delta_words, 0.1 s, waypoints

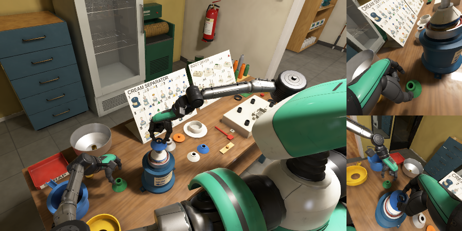R -22 594 567, -8 96 -26, -95 1 32, 15, tips 15 25 124, 15 67 125, 7 44 68, -10 41 60, -22 40 54. L -195 770 523, 25 97 -4, -15 0 -99, 37, tips 15 -11 125, 15 -82 125, 6 -43 74, -10 -40 66, -21 -39 59. Camera 1586, 4 64 77, 100 -6 0

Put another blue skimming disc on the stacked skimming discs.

R right 1 down 5 tipaway 1 tipleft 1 close 14t500503499i501497500m500500500r501500499l501500500 L up 1 ccw 1 close 1t500499500i500500500m500500500r500500500l499500500
